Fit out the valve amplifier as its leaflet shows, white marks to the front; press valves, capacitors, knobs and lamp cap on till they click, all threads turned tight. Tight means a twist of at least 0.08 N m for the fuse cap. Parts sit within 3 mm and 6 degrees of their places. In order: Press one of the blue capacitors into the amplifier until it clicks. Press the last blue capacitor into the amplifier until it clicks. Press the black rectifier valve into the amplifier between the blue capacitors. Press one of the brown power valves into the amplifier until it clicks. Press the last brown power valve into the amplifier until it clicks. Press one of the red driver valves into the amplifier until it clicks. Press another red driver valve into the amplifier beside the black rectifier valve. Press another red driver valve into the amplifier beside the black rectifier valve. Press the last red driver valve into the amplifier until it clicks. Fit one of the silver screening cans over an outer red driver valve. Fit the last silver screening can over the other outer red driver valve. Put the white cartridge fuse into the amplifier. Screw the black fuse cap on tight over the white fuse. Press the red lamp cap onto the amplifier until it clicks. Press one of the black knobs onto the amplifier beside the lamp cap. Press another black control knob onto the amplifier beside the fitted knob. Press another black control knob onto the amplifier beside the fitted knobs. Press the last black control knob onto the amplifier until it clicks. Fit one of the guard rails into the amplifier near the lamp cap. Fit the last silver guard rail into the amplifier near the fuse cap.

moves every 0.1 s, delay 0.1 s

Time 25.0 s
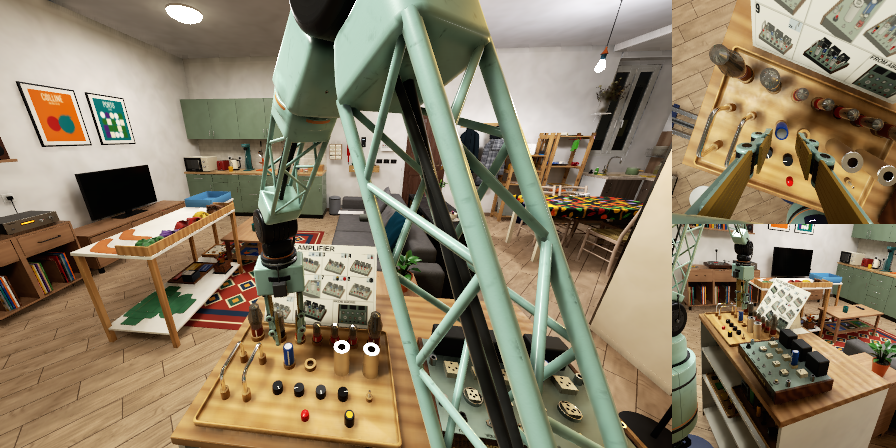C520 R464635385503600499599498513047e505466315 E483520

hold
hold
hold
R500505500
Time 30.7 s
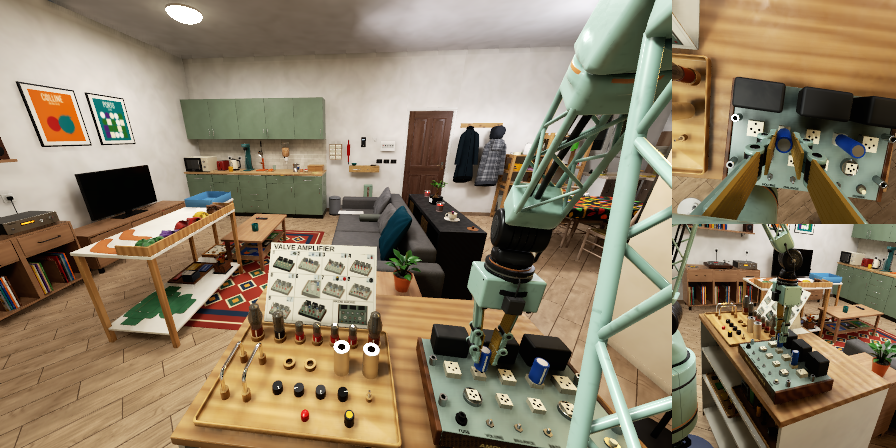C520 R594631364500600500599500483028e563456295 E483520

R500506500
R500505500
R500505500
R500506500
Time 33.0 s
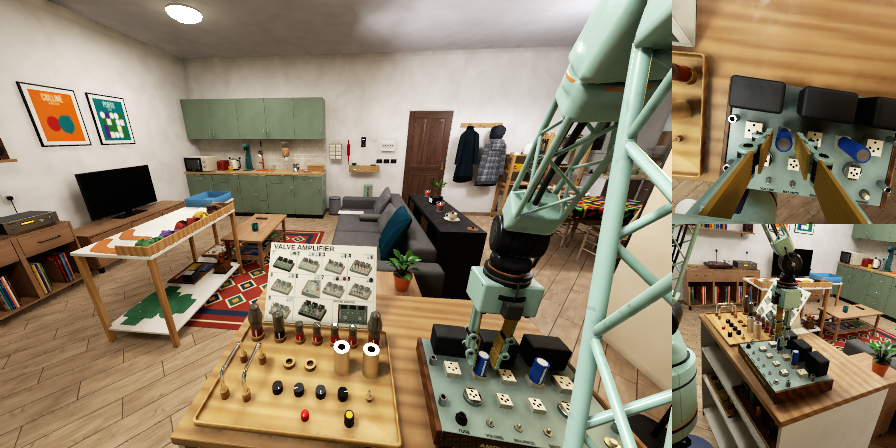C520 R594633364500600500599500484044e564456297 E483520

R485462504499499501500
R472465509499498501500
R458479514499498500500
R449493516500497501505
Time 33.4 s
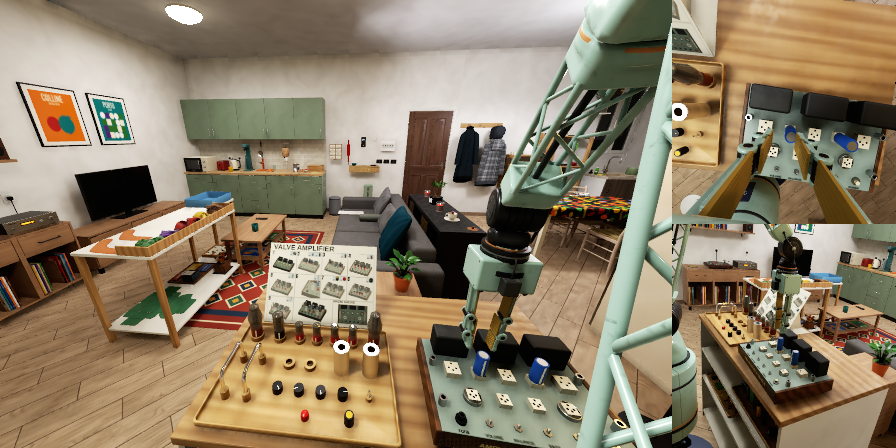C520 R588619366500600500599500485044e557453286 E483520

R445503518500496501500
R445504517500496502500
R444504517500497503500
R444504517500497503500
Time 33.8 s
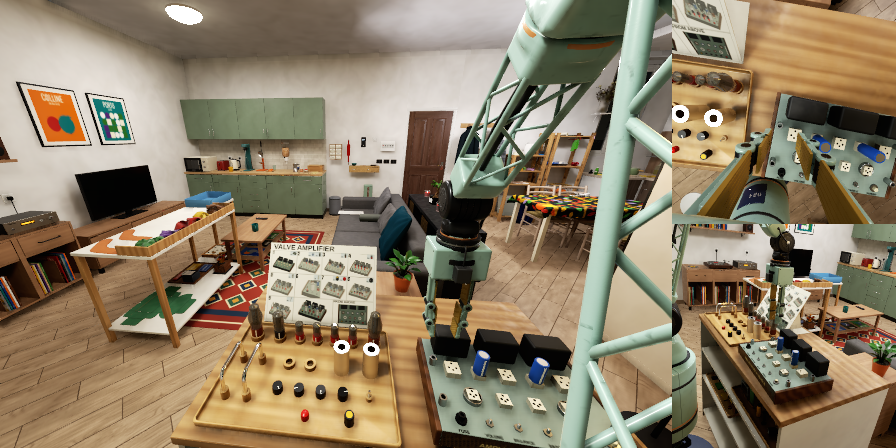C520 R563617374503600500599497490049e548453289 E483520

R444504517501497503500
R444504517501496504500
R444504517500496504500
R444504518500497504500
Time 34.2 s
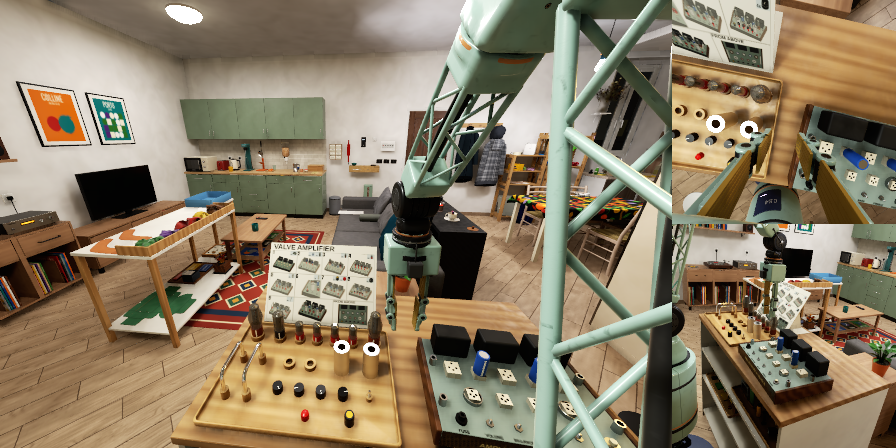C520 R540619382503600500600497495049e541455296 E483520

R444504517500497503500
R445504517501497503500
R444504517501496503500
R444504517501496504500
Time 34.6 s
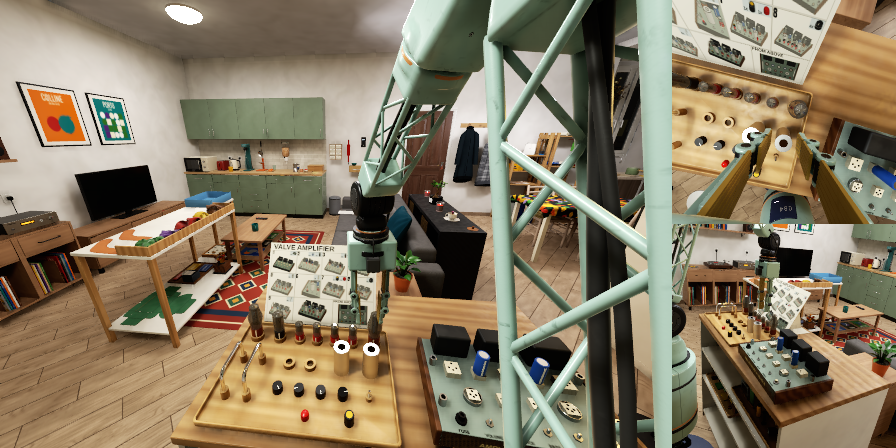C520 R520620388503600499600497499049e534457302 E483520

R444504517500497504500
R444505517500497503500
R444505517500497503500
R444504517501497503500
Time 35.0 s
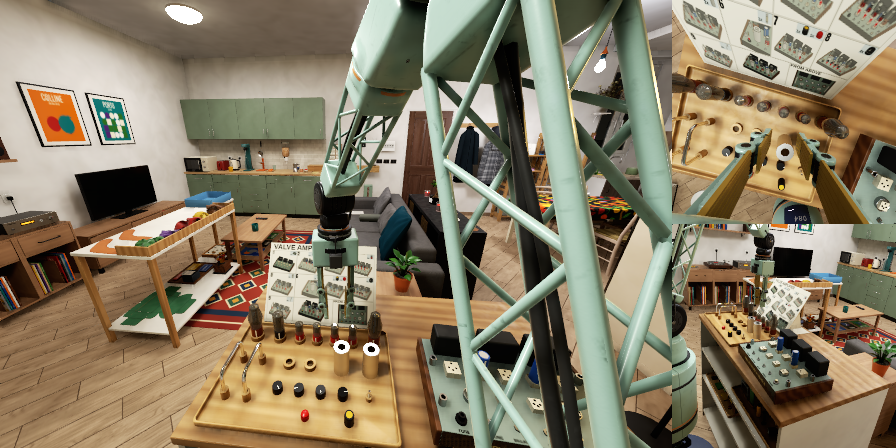C520 R493621396502600499600498504049e521462313 E483520

R445504517501496503500
R444504517501496502500
R445504518501497502500
R446505517500497502500
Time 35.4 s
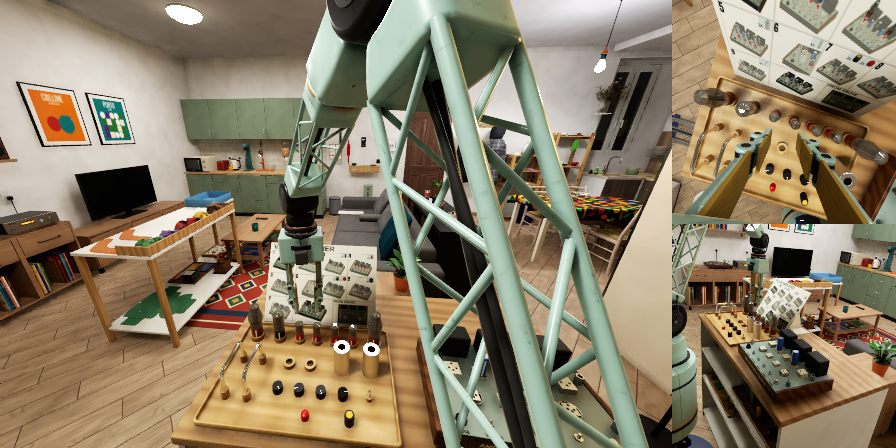C520 R473622403502600499600498509049e512466319 E483520

R453505514500497503500
R461506512501498503500
R477508507
R490511503501499502500
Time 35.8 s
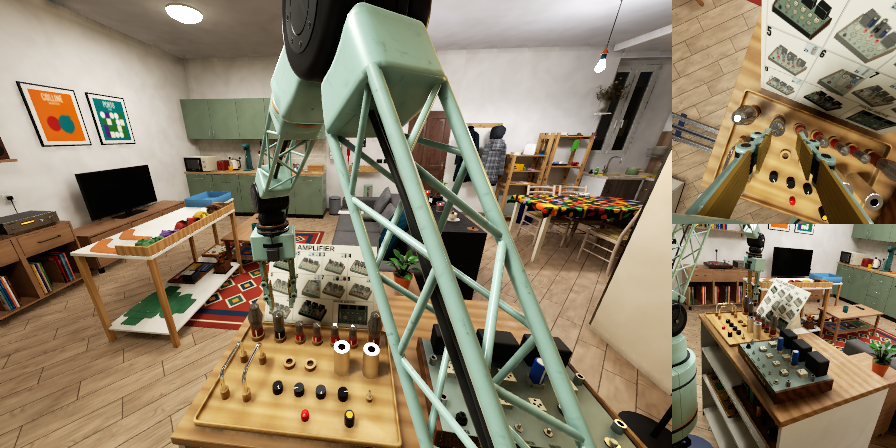C520 R452624410501600499599499512049e500474327 E483520

R498508501
hold
hold
R500504500
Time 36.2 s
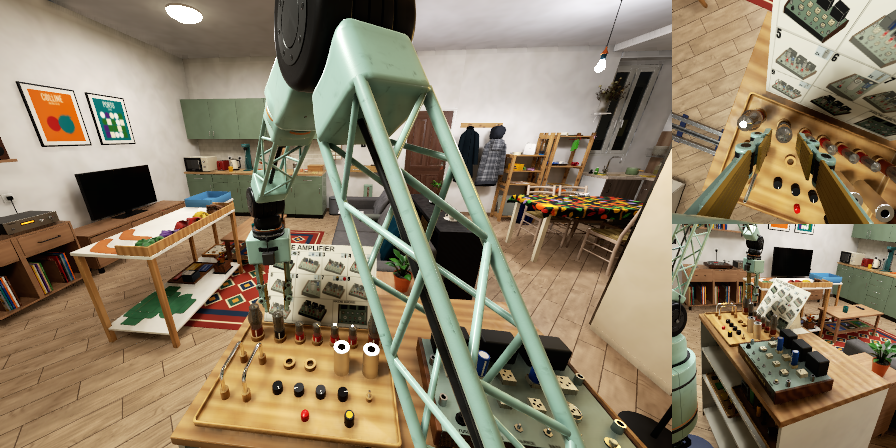C520 R451627410501600500599500513049e500474328 E483520

R500509500
R500517501
R500522500
R500526500
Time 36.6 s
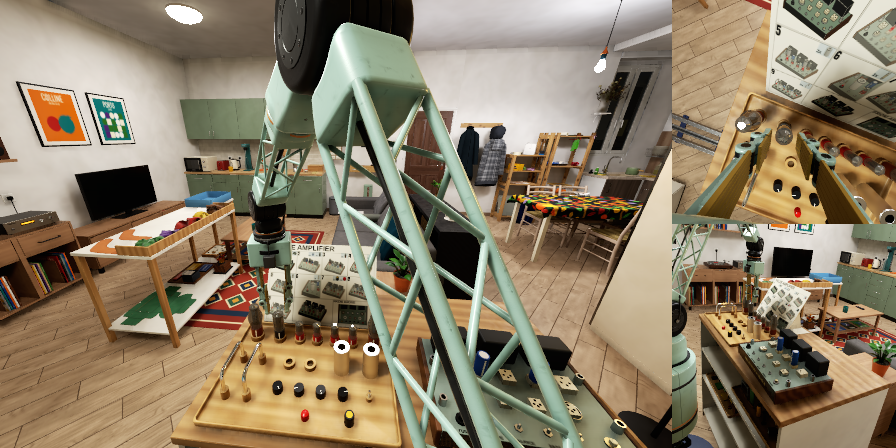C520 R451632410500600500599500513049e498476330 E483520

R500524500
R500518500
R500511500
R500505500
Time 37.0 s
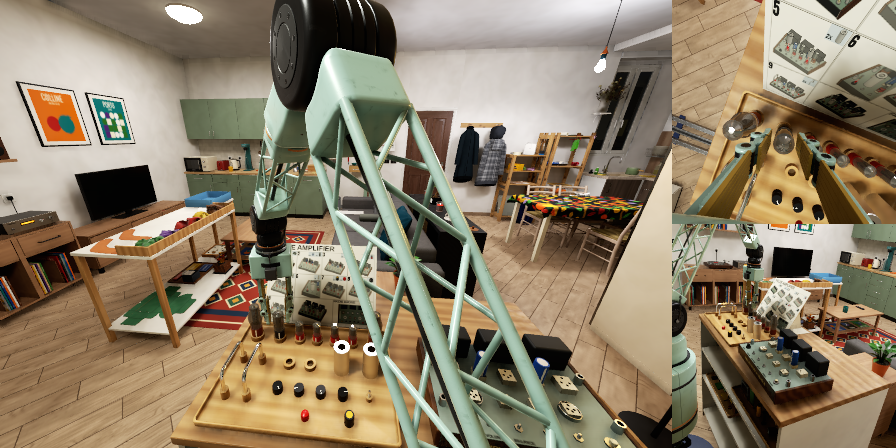C520 R451641410500600499599500513049e496479334 E483520

hold
hold
R500500500500500500460
R500500500500500500460
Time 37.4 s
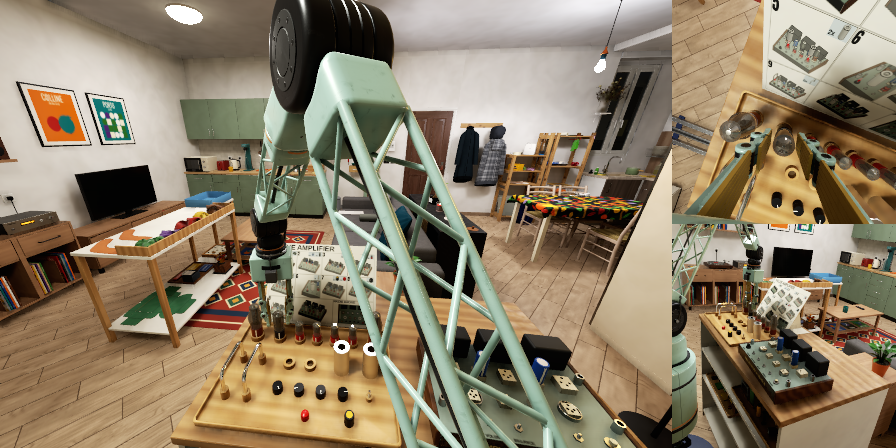C520 R451642410500600500599500513049e496479334 E483520

R500500500500500500460
R500500499500500500463
hold
R500500500
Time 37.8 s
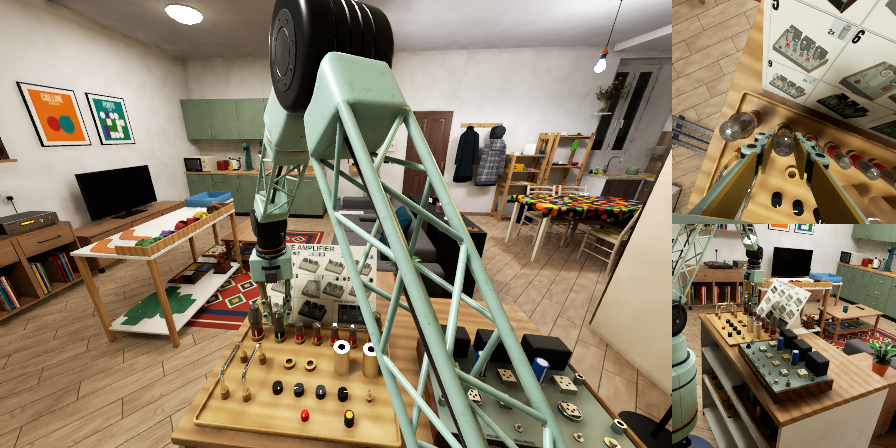C520 R451642410500600500599500513035e496479334 E483520

hold
hold
hold
R500495500
R500488500
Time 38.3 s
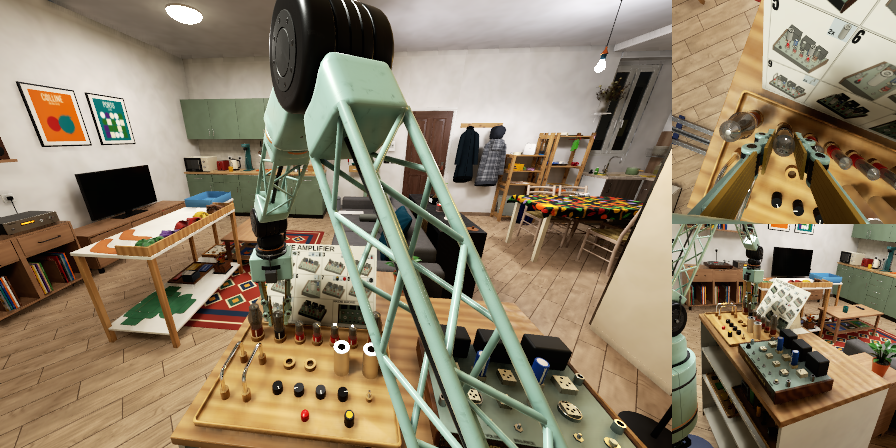C520 R451642410500600500599500513035e496479334 E483520

R501476499
R502466499
R508455497
R516451496
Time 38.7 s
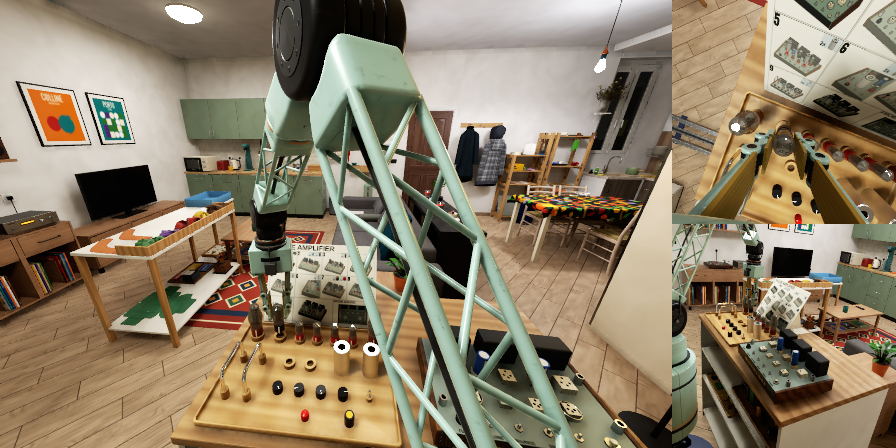C520 R452630410500600500599500513035e501473327 E483520

R529456492499501500500
R540465489499503500500
R548477486499503499500
R553486484499503499500
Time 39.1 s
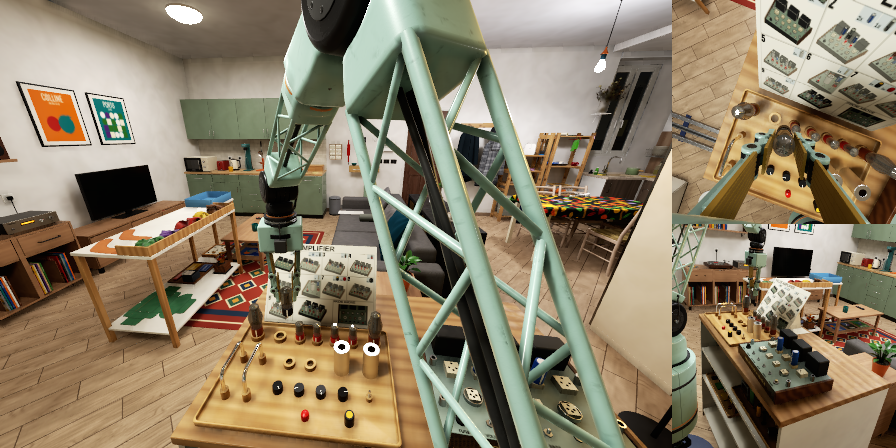C520 R465613406498600501599502511035e513464315 E483520

R555493484499503498500
R556494484499503498500
R556495484499503498500
R556495484499503497500
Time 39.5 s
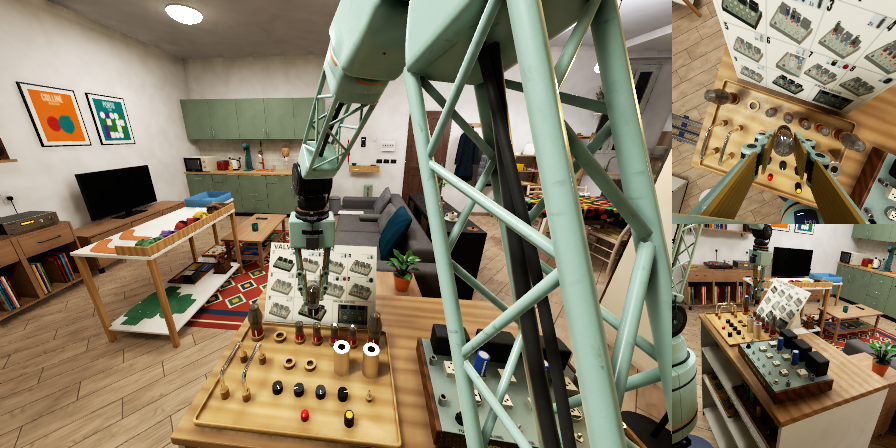C520 R485610400498600501600502507035e523460307 E483520

R556495484499503497500
R556495484499503497500
R556495484499503498500
R556496483499503498500
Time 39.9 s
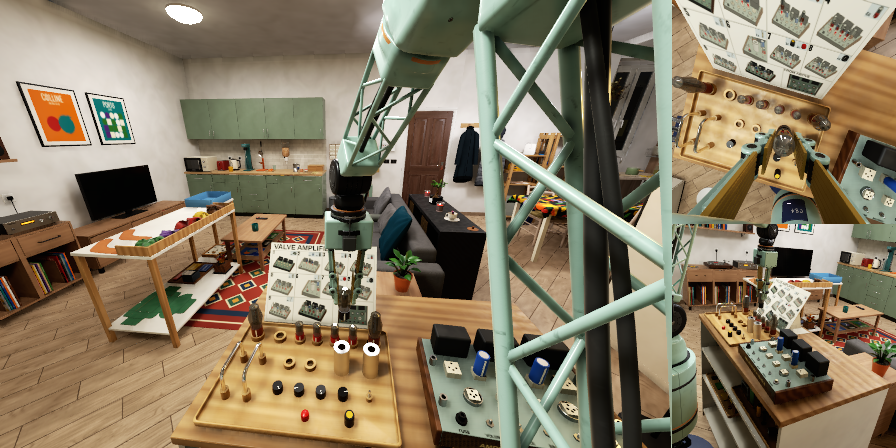C520 R508607393498600501600502503035e533455298 E483520

R556495483499503497500
R556495484499503497500
R556495483498503497500
R556496484499503497500
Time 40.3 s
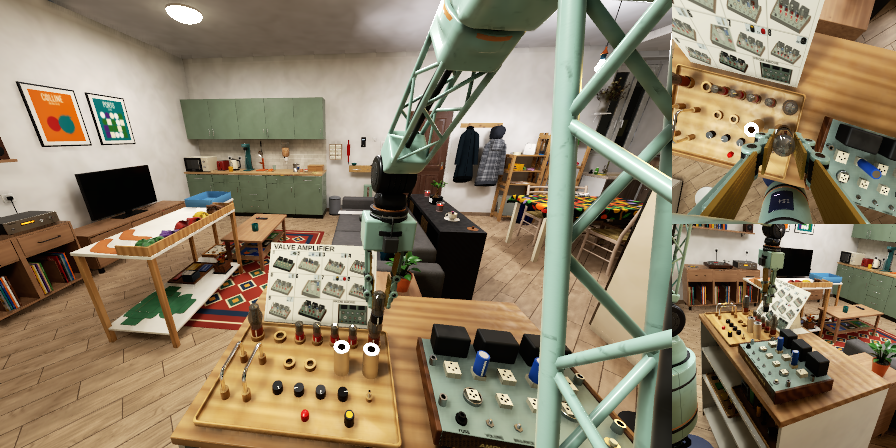C520 R532605386497600501600503498035e542453288 E483520

R556496484499504497500
R556496483499504496500
R556495484499503496500
R556495484499503497500
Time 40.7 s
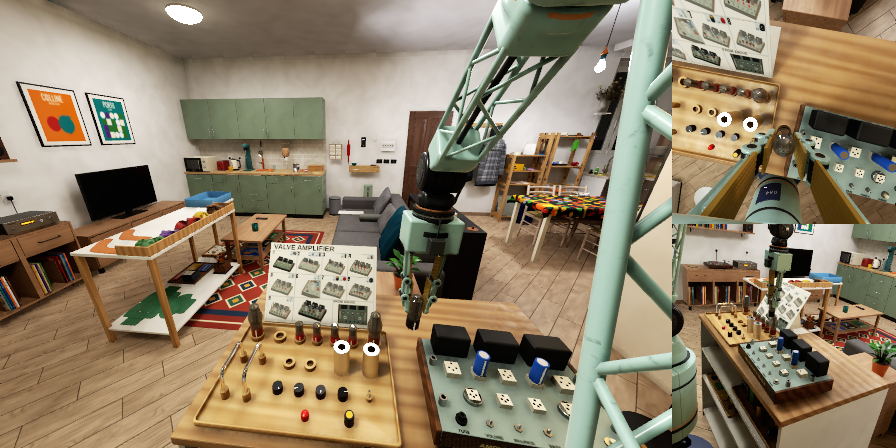C520 R555603378497600501600503493035e547451281 E483520

R556496484498503497500
R556496483498503497500
R556495483499503496500
R556497483499503496500
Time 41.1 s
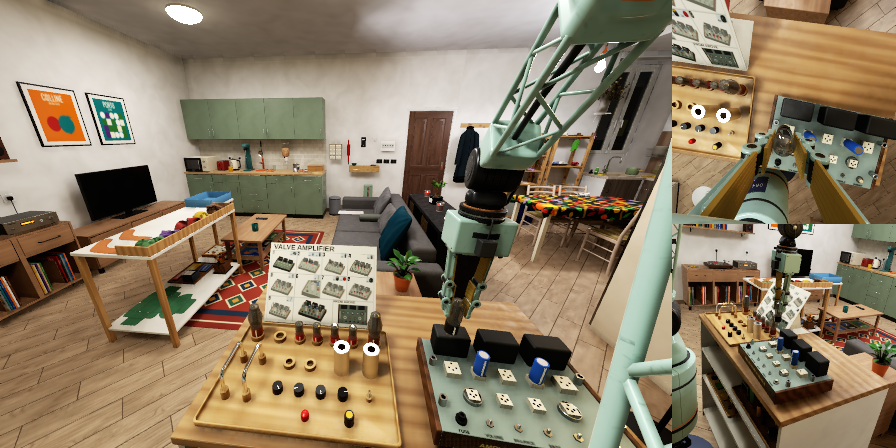C520 R581601370496600501599504488035e553451276 E483520

R555503484499503496500
R553513485498503497500
R545527487498503497500
R534539490
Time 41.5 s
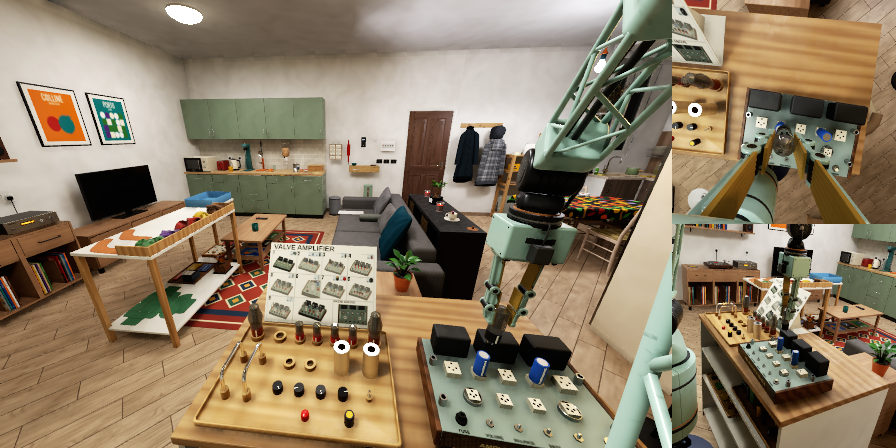C520 R601602364497600501599503485035e558451277 E483520

R521542494
R510538497
R503528499
R500518500
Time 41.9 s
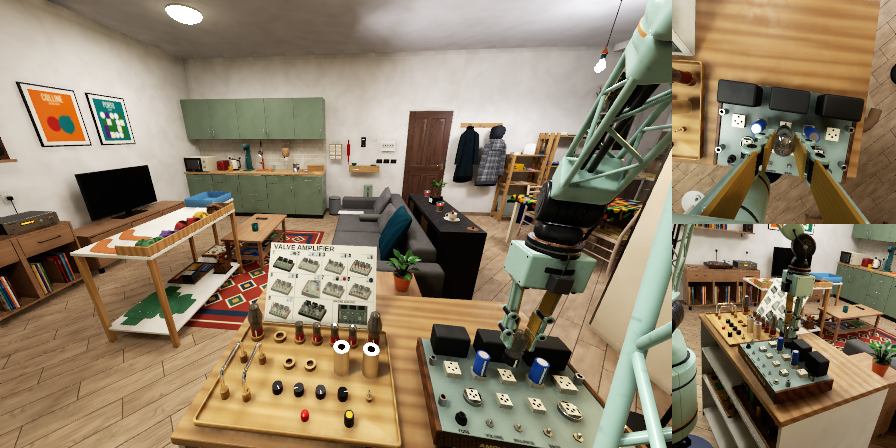C520 R611618361498600500599502483035e566454288 E483520

R500507499
hold
R500500500
hold
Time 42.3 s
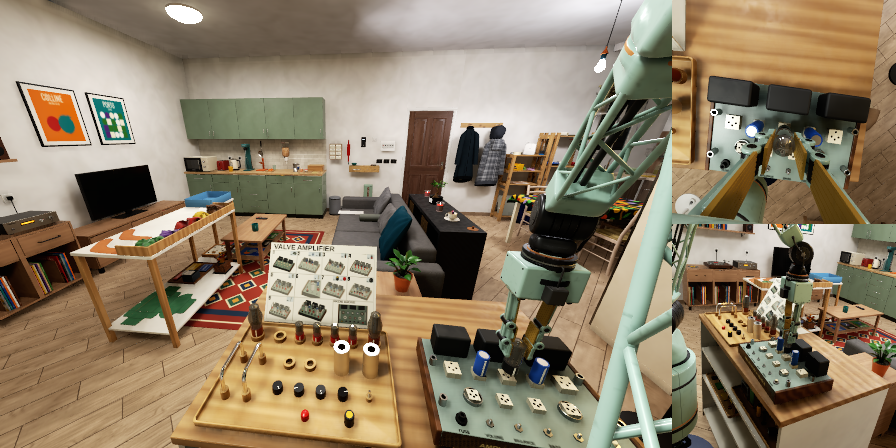C520 R611623361500600500599500483035e568455290 E483520

hold
hold
R500501500
R500503500500501500500
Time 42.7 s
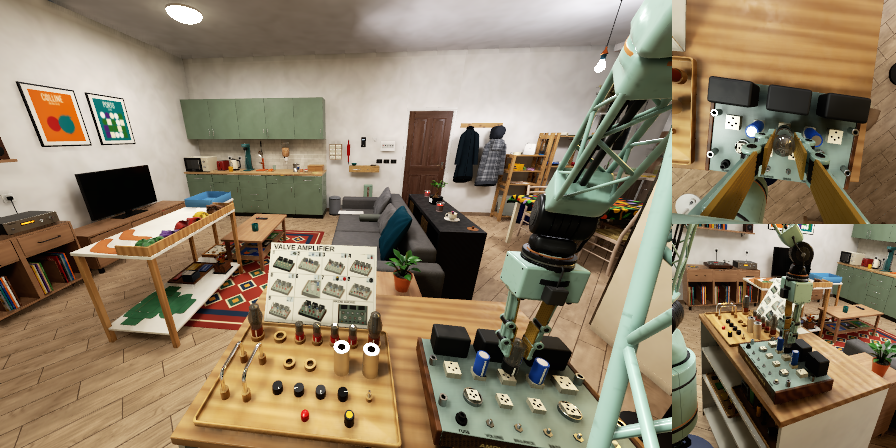C520 R611623361500600500599500483035e568455290 E483520

R500505500
R500506500
R500505500
R500505500
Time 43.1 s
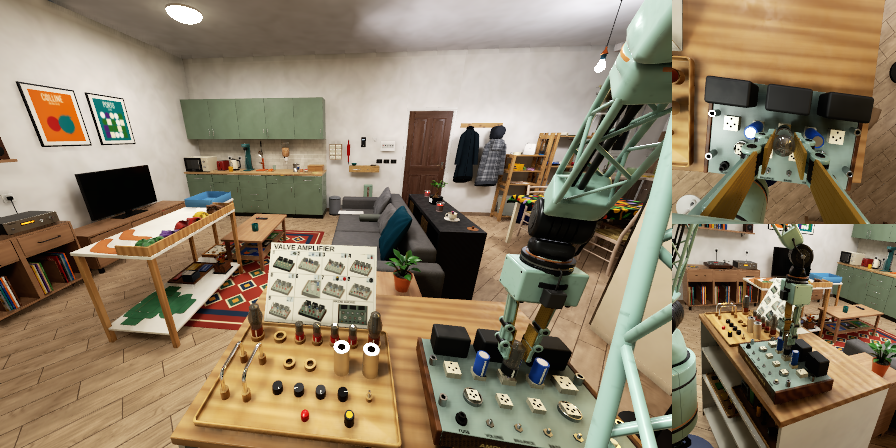C520 R611625361500600500598500482035e568455292 E483520

R500506500
R500507500500500500500
R500507500
R500507500
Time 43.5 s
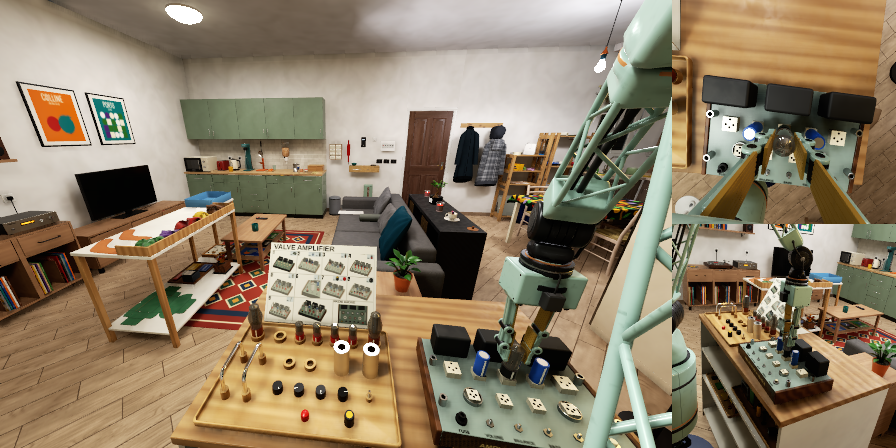C520 R611627361500600500598500482035e569456293 E483520

R500510500
R500511500
R500511500
hold
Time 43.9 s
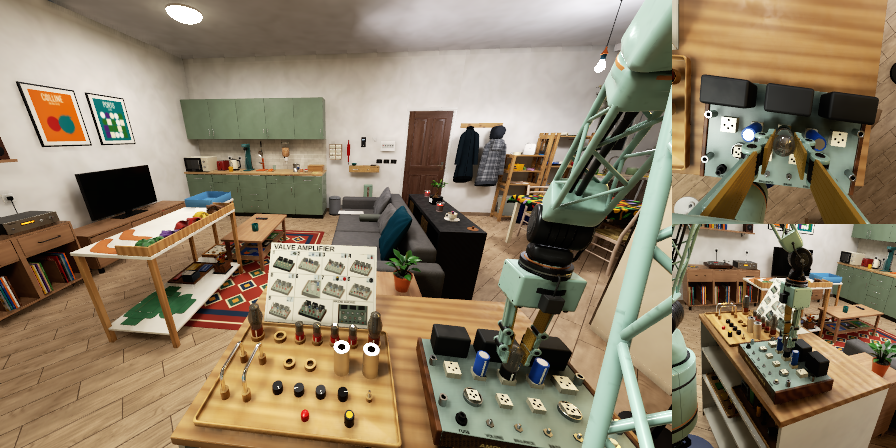C520 R611628362500600500598500482035e570456294 E483520

hold
R500504500
R500502500500500500515
R500501500
hold
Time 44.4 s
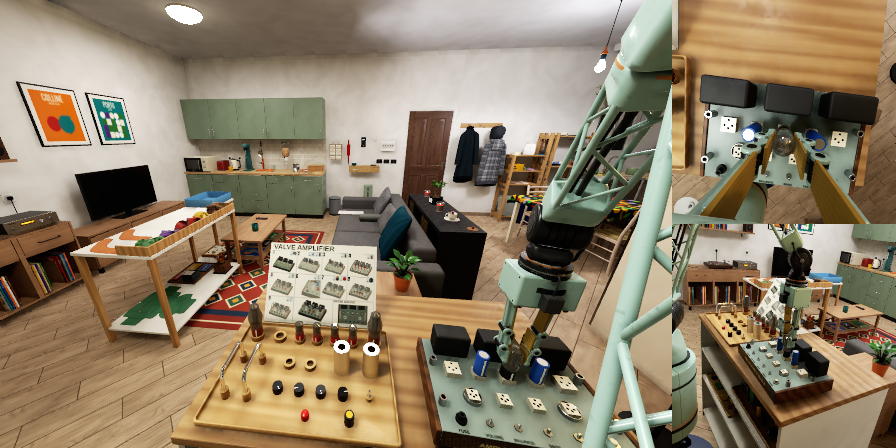C520 R611628362500600500598500482040e570456294 E483520

hold
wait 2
R500495500
R500489500
R500478500
